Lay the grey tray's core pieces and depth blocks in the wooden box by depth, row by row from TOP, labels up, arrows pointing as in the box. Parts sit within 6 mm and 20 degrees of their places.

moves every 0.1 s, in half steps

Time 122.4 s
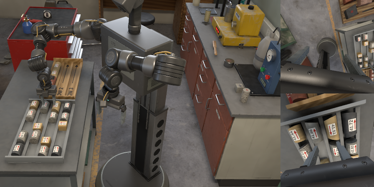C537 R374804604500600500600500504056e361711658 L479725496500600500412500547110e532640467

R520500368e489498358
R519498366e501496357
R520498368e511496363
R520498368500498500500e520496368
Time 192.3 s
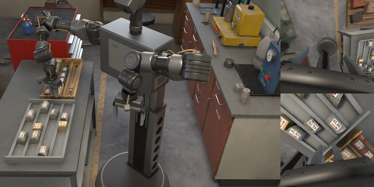C537 R380799623500600500415500553029e362700673 L499725492500600500405500531110e556640473

R500520497500498500532
R501536492502492499500
R505530465502474499500
R505510434500454500500
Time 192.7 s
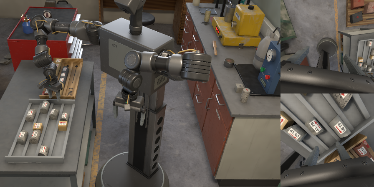C537 R380804618501600500409500542060e360703668 L499725493500600500405500531110e556640473

R506504417498442501500
R506508417500442500500
R506518438500456500500
R503526463500472500500
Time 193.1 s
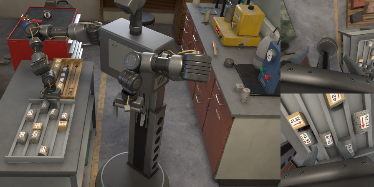C537 R381806604500600500401500510061e356707651 L499725492500600500405500531110e556640473

R501520486500488500500
hold
hold
hold
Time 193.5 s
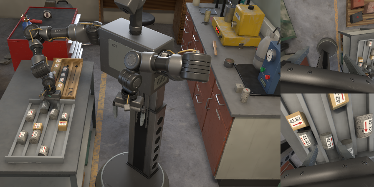C537 R381808602500600500400500505061e355708648 L499725492500600500405500531110e556640473

hold
R500508500
R500516500
R501530502498500501500
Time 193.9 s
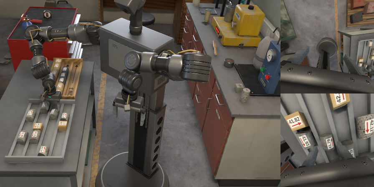C537 R381810602500600500400500505061e356709648 L499725492500600500405500531110e556640473

R501538502e502516490
R501544502
R500542500
R500534500
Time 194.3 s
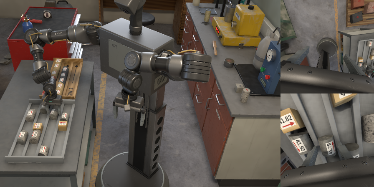C537 R381819602500600500400500505061e356713646 L499725492500600500405500531110e556640473

R500522500
R500510500
hold
hold
R500500500500500500468
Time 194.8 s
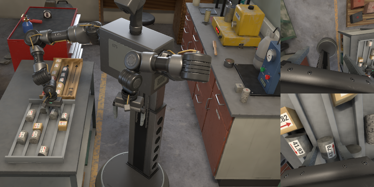C537 R381821602500600500400500505061e356715646 L499725492500600500405500531110e556640473

hold
hold
hold
hold
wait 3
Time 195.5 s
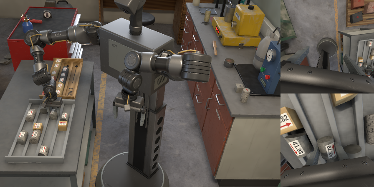C537 R381821602500600500400500505047e356715646 L499725492500600500405500531110e556640473

R500474500
R500446500502502499500
R500416500
R498404504
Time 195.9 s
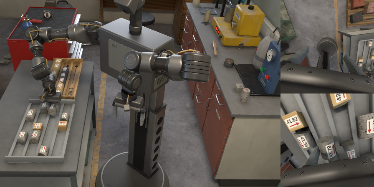C537 R381809602500600500400500506047e356710648 L499725492500600500405500531110e556640473

R476418525
R450444547501500502500
R432468565
R425484573500500503500
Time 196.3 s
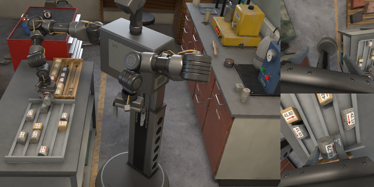C537 R371799612500600501400500506047e358702661 L499725492500600500405500531110e556640473

R424494577499500508500
R425498573500500513500
R427498569503500519500
R429498567502500522500
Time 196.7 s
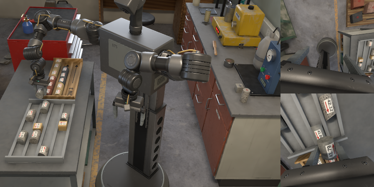C537 R357799625492600501400492506047e364698677 L499725492500600500405500531110e556640473

R430498566501500523500
R433498566501500523500
R433496566502500524500
R435496562502500524500
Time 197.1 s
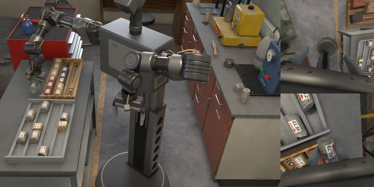C537 R341799640474597502404474505047e370696687 L499725492500600500405500531110e556640473

R433498564501500523500
R430500566501500523500e529494538 Le502500499
R430508569501500520500e526498531
R430520566500500518500
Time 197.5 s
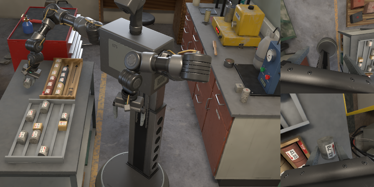C537 R327800654461592503408461505047e375694694 L499725492500600500405500531110e556640473

R439542561500500513500
R449560548
R468562527500500503500
R486552512
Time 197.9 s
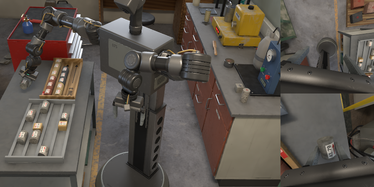C537 R318812663457590503410457505047e372697690 L499725492500600500405500531110e556640473

R498530501
hold
hold
hold
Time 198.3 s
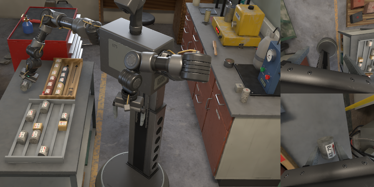C537 R318814663457590503410457505047e371698687 L499725492500600500405500531110e556640473

R502498499
R502506499
R502518499
R500530497
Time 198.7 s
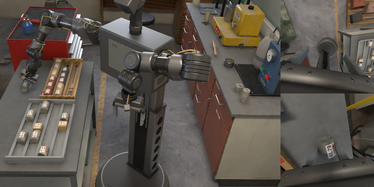C537 R318817663457590503410457505047e370699686 L499725492500600500405500531110e556640473

R502532499498500501500
R503530500
R502520499
R502510499
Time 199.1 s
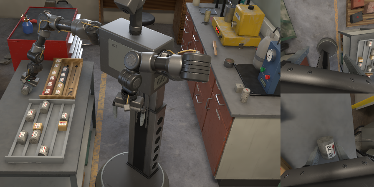C537 R318823662456590502410456505047e367703682 L499725492500600500405500531110e556640473

hold
R503500500
hold
hold
R500502500500500500510
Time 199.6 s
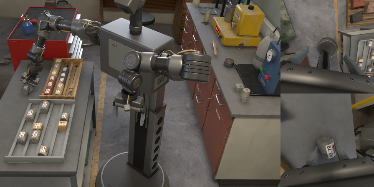C537 R318823662456590502410456505047e367703681 L499725492500600500405500531110e556640473

R500502500500500500508
hold
hold
hold
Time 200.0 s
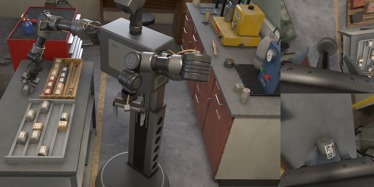C537 R318823662456590502410456505055e367703681 L499725492500600500405500531110e556640473

hold
hold
hold
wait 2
R500500500501500494500
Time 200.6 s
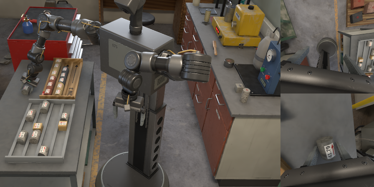C537 R318823662456590502410456505055e367703681 L499725492500600500405500531110e556640473

R501500502500500487500
R503498500499500483500
R503498500498500478500
R500500500498500476500
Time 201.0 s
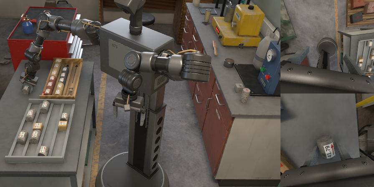C537 R318823663466594502406466505055e367703680 L499725492500600500405500531110e556640473

R502502499499500474500
R503500500499500474500
R503498500499500474500
R502498499499500474500
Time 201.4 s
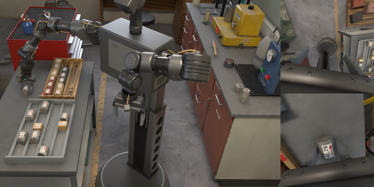C537 R318823663484599501402484506055e364704677 L499725492500600500405500531110e556640473

R502500499499498477500
R501500502500498482500
R501500502498500486500
R500500500499500490500
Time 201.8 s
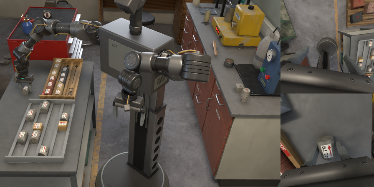C537 R319823663497600500400497505055e362706671 L499725492500600500405500531110e556640473

R501500502499500493500
hold
hold
hold
R500498500500500500474
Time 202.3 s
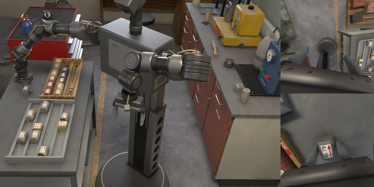C537 R319823663501600500400501505055e362707670 L499725492500600500405500531110e556640473

hold
hold
R500500500
hold
hold
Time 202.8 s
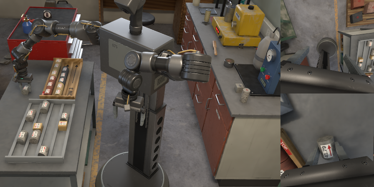C537 R319823663501600500400501505047e362707670 L499725492500600500405500531110e556640473

R500472500501500502500
R500440500
R500406500
R504394505500504500500
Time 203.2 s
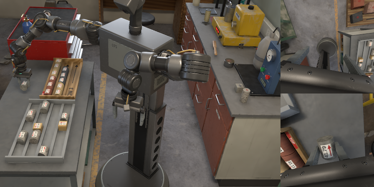C537 R319810663500600500400500505047e364701676 L499725492500600500405500531110e556640473

R518410521500526500500
R533442543500550500500
R540470558500564500500
R543486563499570498500
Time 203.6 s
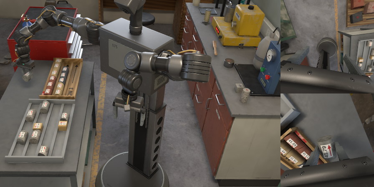C537 R325799672499600500408499539047e372696689 L499725492500600500405500531110e556640473

R543494563499570498500
R545494564502572499500
R546496561502570499500
R543496561500570500500
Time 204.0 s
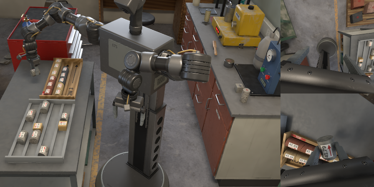C537 R334799685500600501438500579047e380694699 L499725492500600500405500531110e556640473

R544498562500570500500e546502545
R543498563500570500500e553508544
R545500564500570500500
R544498562500570500500
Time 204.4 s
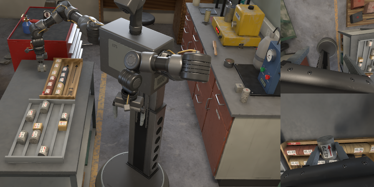C537 R343799698500600500484500599047e391695708 L499725492500600500405500531110e556640473

R544498562500570500500
R543496561500570500500
R544498562500572500500e558512532
R544498562502572499500e553518529
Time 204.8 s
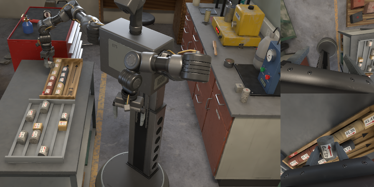C537 R350799709500600500528500596047e401696715 L499725492500600500405500531110e556640473

R544498562502570499500
R544498562500570500500
R544498562500570500500
R544498562500570500500
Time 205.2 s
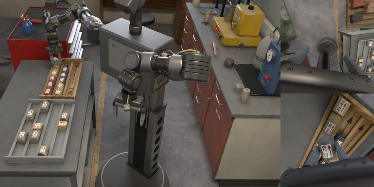C537 R360799723501600500575500566047e412699720 L499725492500600500405500531110e556641473

R543500563500570500500
R543506561500570500500e544524512
R542512559502568499500
R538518555502562499500
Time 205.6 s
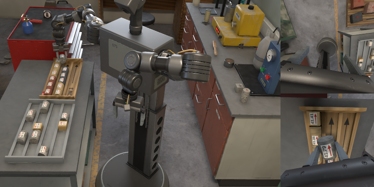C537 R368800734500600499596500528047e420703722 L499725492500600500405500531110e556640473

R529526541502546499500
R518528524501530502500
R509518511
R504504505500504500500
